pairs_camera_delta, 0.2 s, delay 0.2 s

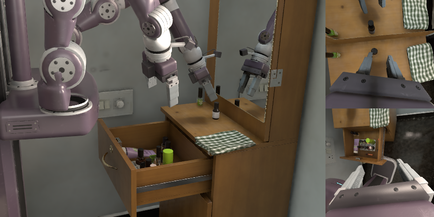R -3 -46 1171, 6 73 68, 57 53 -63, 94. L 188 -51 1608, 44 83 34, 8 34 -94, 41. Base. Camera 1299, 2 -94 -34

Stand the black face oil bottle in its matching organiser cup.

R: position x=+0 y=+0 z=+0 | L: position x=+21 y=-2 z=+22 rotation rx=+0.0 ry=-1.3 rz=-0.6 | base forward=+0 left=+0 turn_left=+0.0
